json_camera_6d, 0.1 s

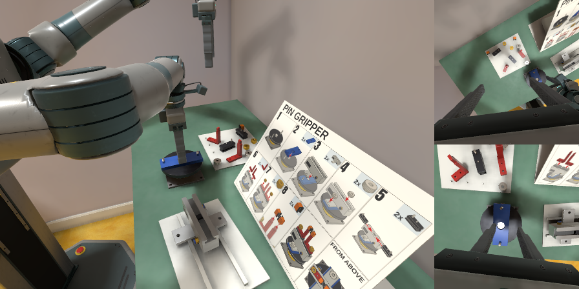R -115 27 732, 3 84 55, 23 53 -82, 59. L -24 -288 771, 3 84 55, -2 55 -84, 128. Base. Camera 519, -3 -84 -55
{"right": {"position": [-0.115, 0.027, 0.732], "rotation": [0.972, -0.156, 0.177, 0.233, 0.526, -0.818], "gripper": 0.059}, "left": {"position": [-0.024, -0.288, 0.771], "rotation": [0.999, -0.013, -0.035, -0.022, 0.546, -0.838], "gripper": 0.128}, "base": [0.000, 0.000, 0.000]}

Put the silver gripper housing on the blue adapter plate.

{"right": {"position": [-0.098, 0.039, 0.669], "rotation": [0.988, 0.053, -0.142, -0.148, 0.545, -0.826], "gripper": 0.059}, "left": {"position": [-0.024, -0.288, 0.770], "rotation": [0.999, -0.013, -0.035, -0.022, 0.547, -0.837], "gripper": 0.128}, "base": [0.000, 0.000, 0.000]}
